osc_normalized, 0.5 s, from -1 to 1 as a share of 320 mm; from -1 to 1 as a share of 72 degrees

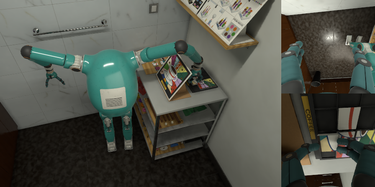R -14 -694 898, -2 -5 -100, 14 -99 4, 41, tips 0 -30 130, 12 28 131, -12 28 131. L 223 520 812, 0 0 -100, 0 -100 0, 126, tips 0 75 145, 12 -74 147, -12 -74 147. Base. Camera -1231 -33 2109, 68 -11 -72, -15 -99 1

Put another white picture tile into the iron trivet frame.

[-0.004, 0.003, -0.045, -0.010, 0.000, -0.014, 0.59, 0.000, 0.000, 0.000, 0.000, 0.000, 0.000, 0.000, 0.000, 0.000, 0.000, 0.000, 0.000, 0.000, 0.000, 0.000, -1.00, 0.000, 0.000, 0.000, 0.000, 0.000, 0.000, 0.000, 0.000, 0.000, 0.000, 0.000, 0.000]
